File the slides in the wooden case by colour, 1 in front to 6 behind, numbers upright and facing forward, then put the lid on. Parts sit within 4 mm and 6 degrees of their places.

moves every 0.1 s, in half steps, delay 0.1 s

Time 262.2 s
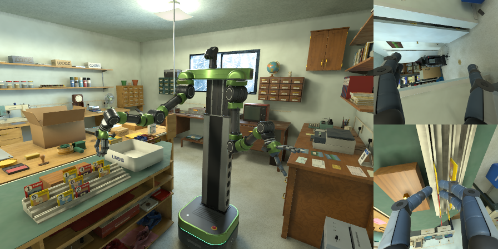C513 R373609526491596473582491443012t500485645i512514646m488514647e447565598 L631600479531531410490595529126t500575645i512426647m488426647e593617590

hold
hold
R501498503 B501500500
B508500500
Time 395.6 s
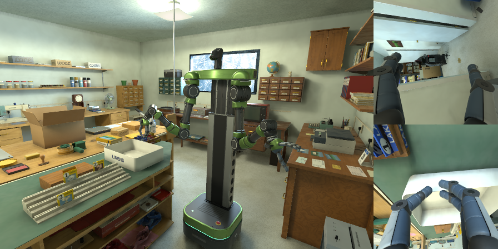C513 R411615639490596475583494444013t500484645i512514647m488514646e493615670 L640600491529531410490595529126t500575645i512426647m488426647e604617603

R490498366
R490498366
R490498366
R490498366498500499500
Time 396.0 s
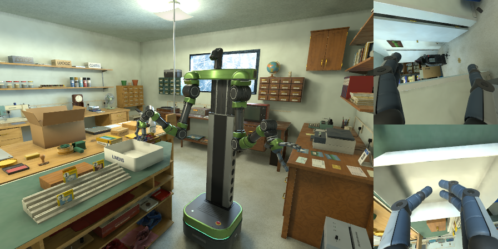C513 R410615618491596475583493444013t500484645i512514647m488514646e486611660 L640600491529531410490595529126t500575645i512426647m488426647e604617603

R489496365
R489496365
R488496367
R490498368
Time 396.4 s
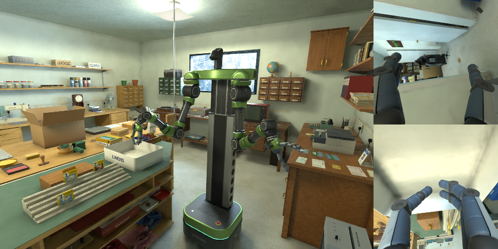C513 R408615594491596474583493444013t500484645i512514647m488514646e480606647 L640600491529531410490595529126t500575645i512426647m488426647e604617603

R490498368497502501500
R490498366
R490496366
R490496366498500499500
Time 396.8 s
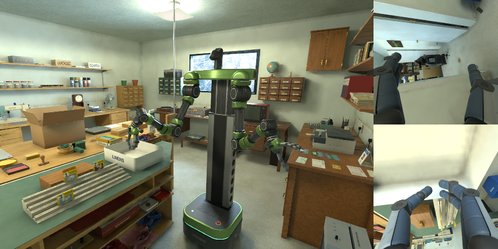C513 R406615570491596474582493443013t500484645i512514647m488514646e475597633 L640600491529531410490595529126t500575645i512426647m488426647e604617603

R490496368
R490498368496500499500
R489498370
R489500376
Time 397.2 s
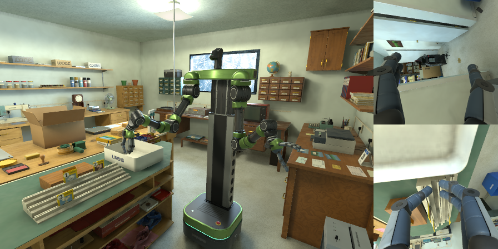C513 R405615547491596474582492443013t500484645i512514647m488514646e471582618 L640600491529531410490595529126t500575645i512426647m488426647e604617603

R493510409
R497520446
R498520480
hold
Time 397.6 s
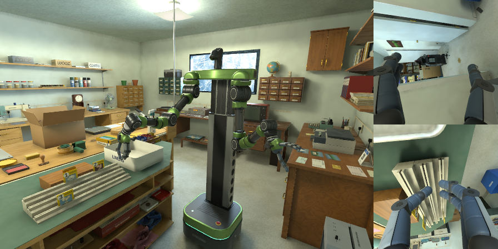C513 R404617531491596473582492443013t500484645i512514647m488514646e469570609 L640600491529531410490595529126t500575645i512426647m488426647e604617603

hold
hold
hold
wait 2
R498498506
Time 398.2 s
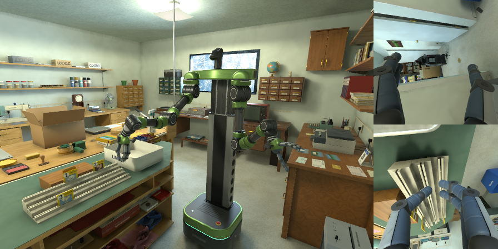C513 R403618531491596473582491444013t500484645i512514647m488514646e469570609 L640600491529531410490595529126t500575645i512426647m488426647e604617603

hold
hold
hold
hold
B504500500
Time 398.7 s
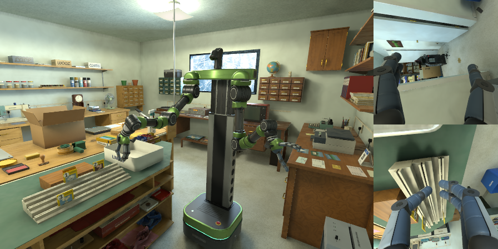C513 R403618531491596473582491444013t500484645i512514647m488514646e469570609 L640600491529531410490595529126t500575645i512426647m488426647e604617603

B511501500
B520502500
B528503500
B535504501
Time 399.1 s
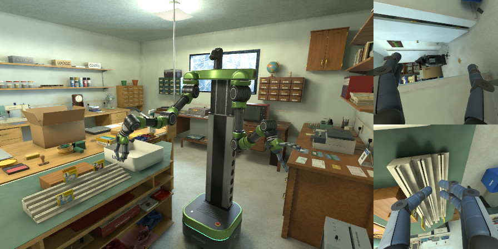C513 R401618527491596472582491444013t500484645i512514647m488514646e465570603 L638600487529531409490595529126t500575645i512426647m488426647e600617597

B541505501
B547505501
B551505500
B554506500
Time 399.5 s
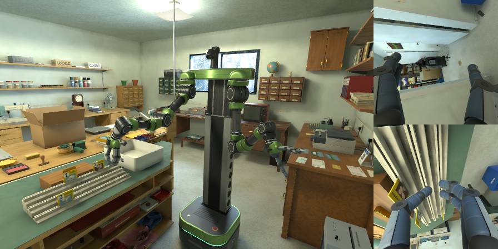C513 R391618510491596473582491444013t500484645i512514647m488514646e455570586 L629600471530531410490595529126t500575645i512426647m488426647e590617580

B557506500
B558506501
B558506501
B557507501
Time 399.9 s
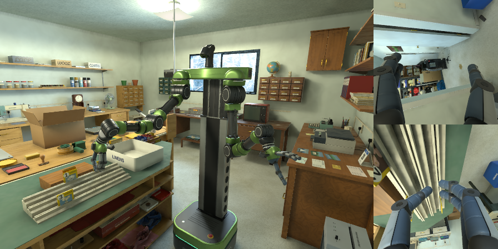C513 R379618489491596473582491444013t500484645i512514647m488514646e443570566 L617600451530531410490595529126t500575645i512426647m488426647e578617560

B555506501
B551506501
B546505500
B541504500
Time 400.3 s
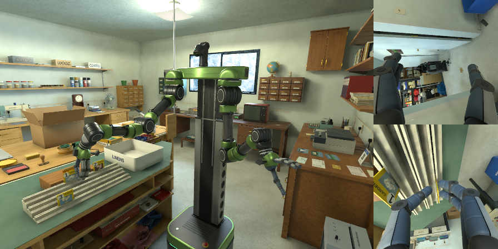C513 R368618469492596473582491444013t500484645i512514647m488514646e432570546 L606600431530531410490595529126t500575645i512426647m488426647e567617541

B534503500
B527503501
B519502500
B511501500
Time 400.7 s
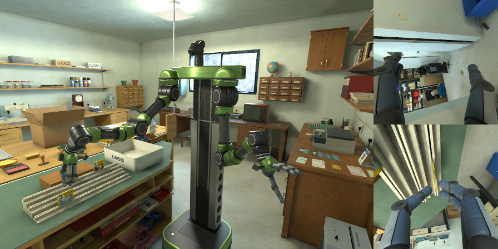C513 R361618457492596473582491444013t500484645i512514647m488514646e426571536 L599600420530531410490595529126t500575645i512426647m488426647e561617531

hold
hold
hold
hold
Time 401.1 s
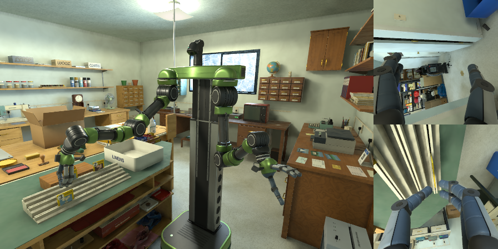C513 R361618457491596472582491444013t500484645i512514647m488514646e426571535 L598600419530531410490595529126t500575645i512426647m488426647e560617530

hold
hold
hold
hold
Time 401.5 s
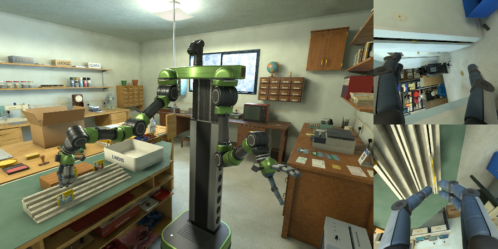C513 R360618456492596473582491444013t500484645i512514647m488514646e425570535 L598600418530531410490595529126t500575645i512426647m488426647e560617530

hold
hold
hold
R501508503
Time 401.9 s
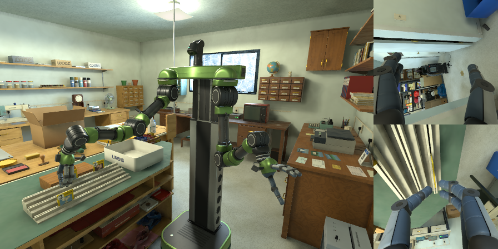C513 R360618456491596473582491444013t500484645i512514647m488514646e425570535 L598600418530531410490595529126t500575645i512426647m488426647e560617530

R503520505
R504536506
R504544506500502500500
R504546506
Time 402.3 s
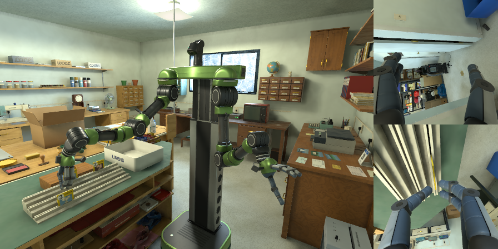C513 R361622457492596473582491444013t500484645i512514647m488514646e426571536 L598600418530531410490595529126t500575645i512426647m488426647e560617530

R503540503t500504500i500495500m500496500
R501530503
R501518503t500504500i500495500m500495500
Rt500505500i500494500m500495500
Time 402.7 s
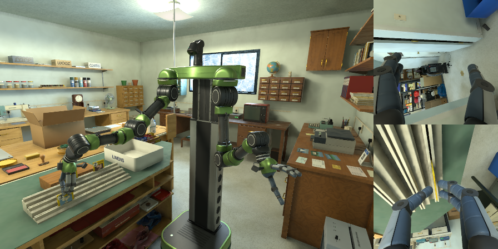C513 R361629457491596473582491443006t500488645i512510647m488511646e426571536 L598600418530531410490595529126t500575645i512426647m488426647e560617530

R501502504i500494500m500495500
Rt500504500m500495500
Rt500501499i500498499m500499499
Rt500505497i500496497m500497498
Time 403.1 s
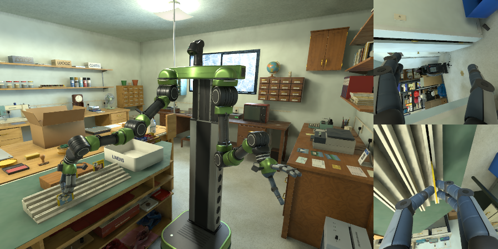C513 R361630457491596473582491443000t500490646i512507648m488508647e426572536 L598600418530531410490595529126t500575645i512426647m488426647e560617530

Rt500509496i500494496m500495497
Rt500510495i500493496m500494497
Rt500509496i500493497
hold
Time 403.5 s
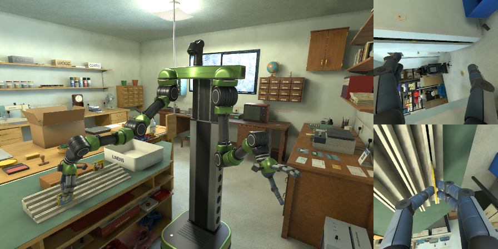C513 R361630457491596473582491443000t500492645i512507646m488508646e426572536 L598600418530531410490595529126t500575645i512426647m488426647e560617530

hold
R501496503t500507497
R501492503
R501486503
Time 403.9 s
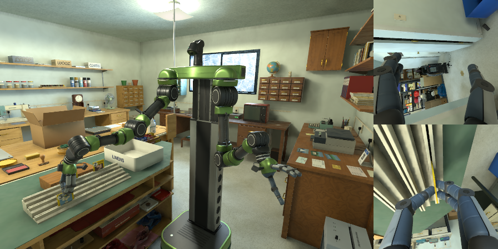C513 R361630457491596473582491443000t500492644i512507646m488508646e426572536 L598600418530531410490595529126t500575645i512426647m488426647e560617530

R501482503
R501480503
R501478504
R501472504
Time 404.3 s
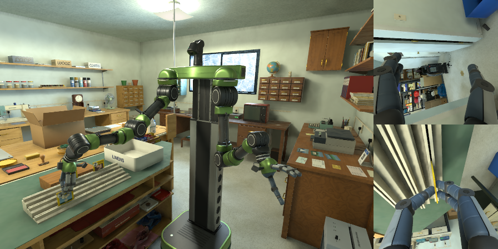C513 R361626457491596473582491443000t500492644i512507646m488508646e426572536 L598600418530531410490595529126t500575645i512426647m488426647e560617530

R499470504
R501478503
hold
R501496503
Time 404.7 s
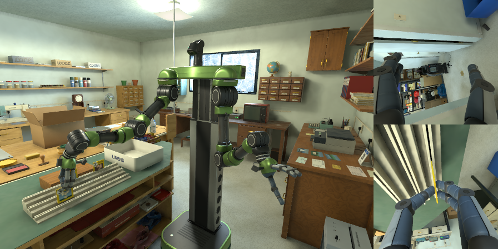C513 R361623457491596473582491443000t500492644i512507646m488508646e426572536 L598600418530531410490595529126t500575645i512426647m488426647e560617530

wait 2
R499486504
R501474504
R501466503
R501466503
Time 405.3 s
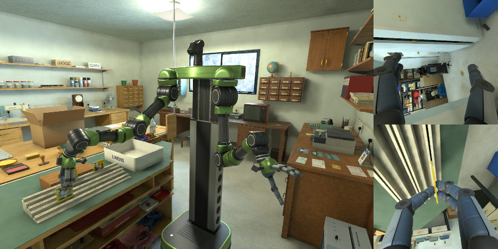C513 R361621457491596473582491443000t500492644i512507646m488508646e426572536 L598600418530531410490595529126t500575645i512426647m488426647e560617530

R501466503
R501468503
R501478504
hold
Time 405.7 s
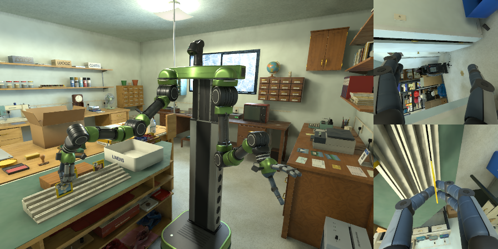C513 R361615457491596473582491443000t500492644i512507646m488508646e426571535 L598600418530531410490595529126t500575645i512426647m488426647e560617530

hold
R499498502
hold
hold
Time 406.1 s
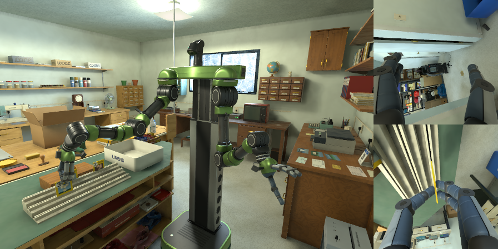C513 R361614457491596473582491443000t500492644i512507646m488508646e426570535 L598600418530531410490595529126t500575645i512426647m488426647e560617530

hold
B494499500
B485498500
B473497500
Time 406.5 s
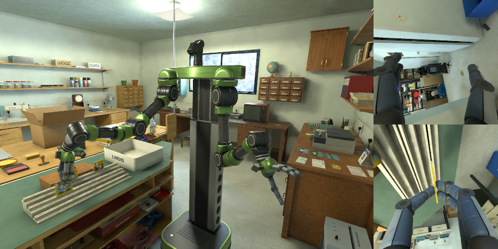C513 R361615457491596473582491443000t500492644i512507646m488508646e427570538 L598600419530531410490595530126t500575645i512426647m488426647e562617532

B463495500
B452494499
B445493499
B439492499
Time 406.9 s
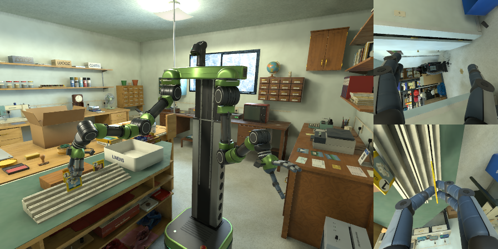C513 R370614473491596473582491443000t500492644i512507646m488508646e436571554 L607600434530531410490595529126t500575645i512426647m488426647e571617548

B435491500
B432491500
B432491500
B433491499
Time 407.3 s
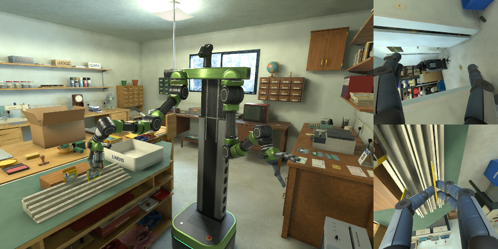C513 R383614497491596473582491443000t500492644i512507646m488508646e450571579 L620600458530531410490595529126t500575645i512426647m488426647e584617573

B436492499
B441493499
B448493500
B456494500
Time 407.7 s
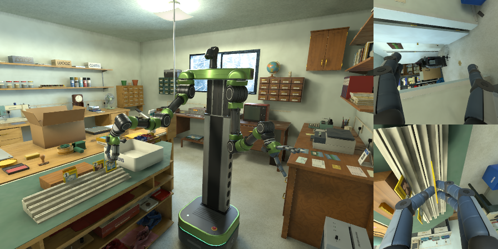C513 R396614521491596473582491443000t500492644i512507646m488508646e462570601 L633600481530531410490595529126t500575645i512426647m488426647e597617595

B466496500
B477497500
B488498500
Rm500493497
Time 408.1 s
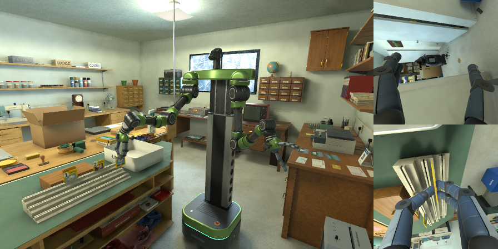C513 R403614533491596473582491443000t500492644i512507646m488508646e467570610 L639600493529531410490595529126t500575645i512426647m488426647e602617604

R498502499
hold
hold
hold
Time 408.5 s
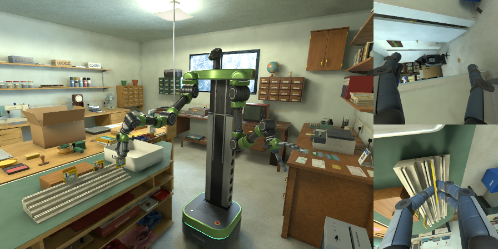C513 R402615532491596473582491443000t500492644i512507646m488508646e467570610 L639600492530531410491595530126t500575645i512426647m488426647e602617604

hold
hold
hold
hold
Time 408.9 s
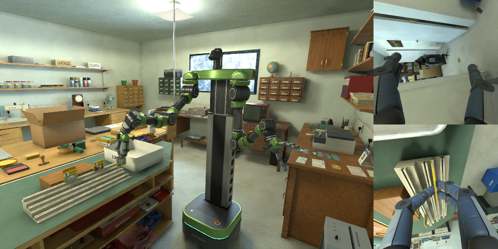C513 R402614532491596473582491443000t500492644i512507646m488508646e467570610 L639600493530531410490595529126t500575645i512426647m488426647e602617604

hold
hold
R501494504
R501482504
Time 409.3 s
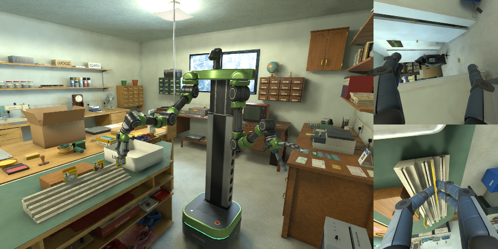C513 R402614532491596473582491443000t500492644i512507646m488508646e467570610 L639600493530531410490595529126t500575645i512426647m488426647e602617604

R500464506
R504440527
R505426553
R512442589497500501500
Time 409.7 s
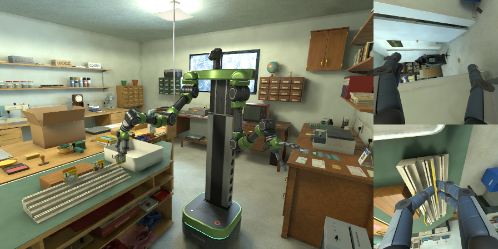C513 R403606536491596473582491443000t500492644i512507646m488508646e467573612 L639600493530531410490595529126t500575645i512426647m488426647e602617604

R514466615
R516490632497500501500
R515498636
R517502637497500501500
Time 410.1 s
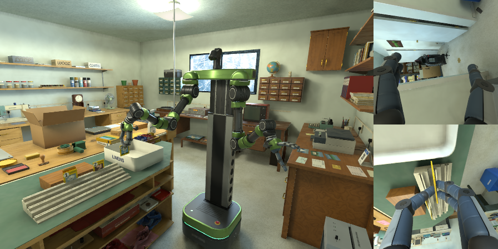C513 R405602553490595471582491443000t500492644i512507646m488507646e470588624 L639600493530531410490595529126t500575645i512426647m488426647e602617604

R517502637
R518502635
R517502637499500502500
R517502637
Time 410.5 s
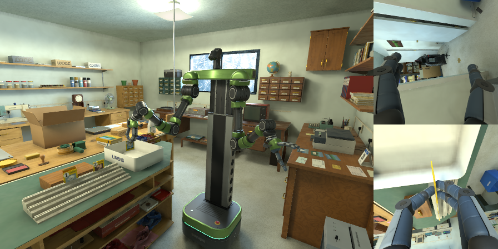C513 R408602579489595469582491443000t500492644i512507646m488507646e474599638 L639600493530531410490595529126t500575645i512426647m488426647e602617604

R517502637497500501500
R516502634
R518502635
R518502635499500502500
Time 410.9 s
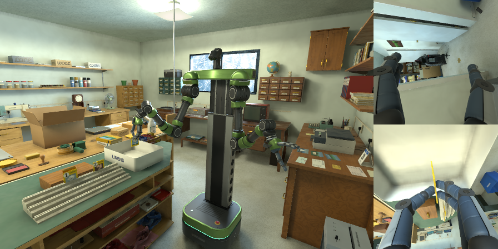C513 R410602600488594468582491443000t500492644i512507646m488507646e479607652 L639600493530531410490595529126t500575645i512426647m488426647e602617604

R518500635499500502500
R516500634497500501500
R516500634
R516500634497500501500
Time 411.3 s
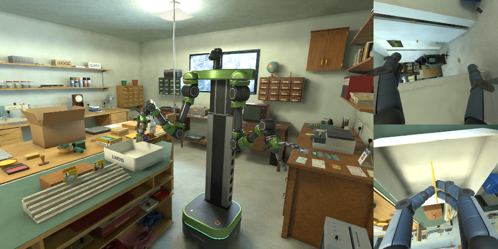C513 R413603623488593467582491444000t500492644i512507646m488507646e485612664 L639600493530531410490595529126t500575645i512426647m488426647e602617604

R518500635
R518500635499500502500
R518502635499500502500
R518502633497500501500
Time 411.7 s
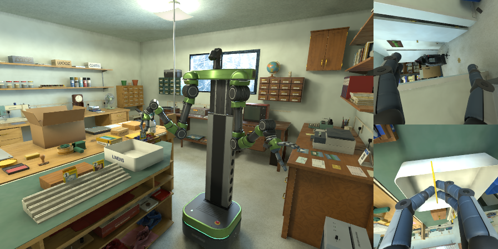C513 R415603646487593465582491444000t500492644i512507646m488507646e491615674 L639600493530531410490595529126t500575645i512426647m488426647e602617604

R518500633497500501500
R518500635
R518500635499500502500
R518502635499500502500
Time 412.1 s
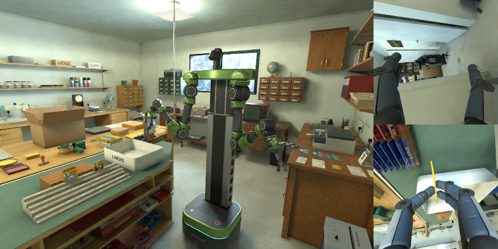C513 R418603672486592464582490444000t500492644i512507646m488507646e495616680 L639600493530531410490595529126t500575645i512426647m488426647e602617604

R518502633
R518500635497500501500
R518500635
R518502635497500503500
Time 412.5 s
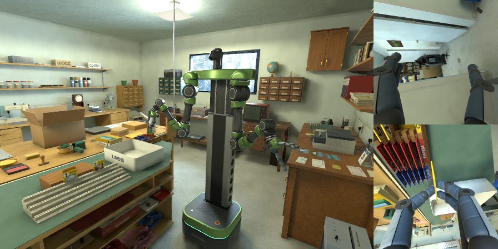C513 R420603692486592462583490444000t500492644i512507646m488507646e495616686 L639600493530531410490595529126t500575645i512426647m488426647e602617604

R517508630
R513534612
R509560585
R505568548
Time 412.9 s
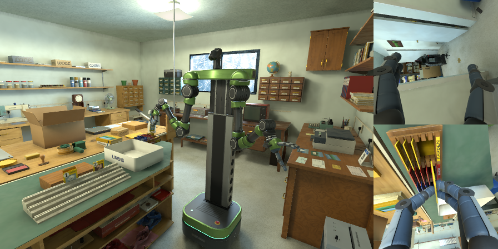C513 R422607714485591461583490445000t500492644i512507646m488507646e496615690 L639600493530531410490595529126t500575645i512426647m488426647e602617604

R502556520
R499536502
R499520497
hold
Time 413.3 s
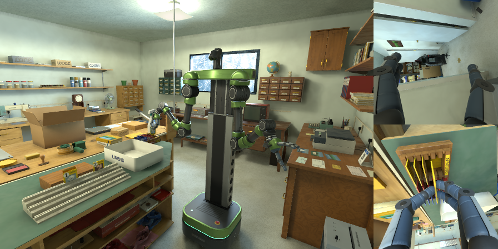C513 R423616718485591461583490445000t500492644i512507646m488507646e500616688 L639600493530531410490595529126t500575645i512426647m488426647e602617604

R500502500
hold
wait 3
R503500499
hold
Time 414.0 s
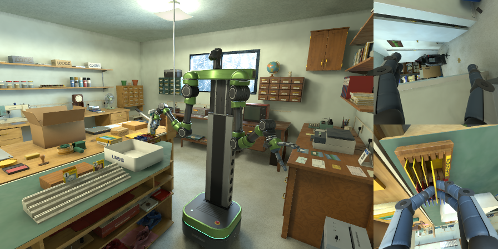C513 R422617718484591462583491445000t500492644i512507646m488507646e500616688 L639600493530531410490595529126t500575645i512426647m488426647e602617604

hold
hold
R499508502499500502500
R499516504
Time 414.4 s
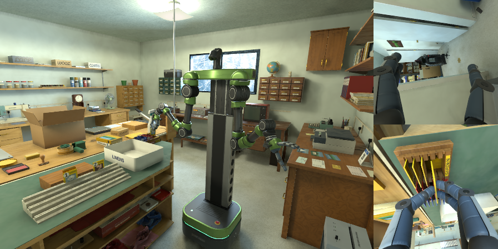C513 R422617717484591462583491445000t500492644i512507646m488507646e500616687 L639600493530531410490595529126t500575645i512426647m488426647e602617604

R499522504
R501520504
R504516506
R506512506
